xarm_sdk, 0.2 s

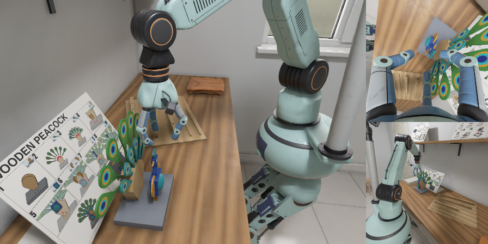R 420 334 262, -2 2 -100, 100 -1 -2, 59, tips 0 -38 146, 32 19 147, -33 19 147. Base. Camera 312 805 595, 9 -85 -52, -99 -11 2
arm.set_servo_cartesian([419.6, 333.6, 262.5, -178.8, -1.1, 89.7])
arm.set_gripper_position(356)
arm.move_thumb(0.0, -37.9, 146.5)
arm.move_index(32.5, 19.1, 146.6)
arm.move_middle(-32.6, 18.9, 146.8)
base.move(0.0, 0.0, 0.0)

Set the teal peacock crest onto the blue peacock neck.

arm.set_servo_cartesian([378.9, 333.9, 279.5, -178.6, -1.0, 89.7])
arm.set_gripper_position(355)
arm.move_thumb(0.0, -38.0, 146.5)
arm.move_index(32.8, 18.5, 146.7)
arm.move_middle(-32.2, 19.0, 146.8)
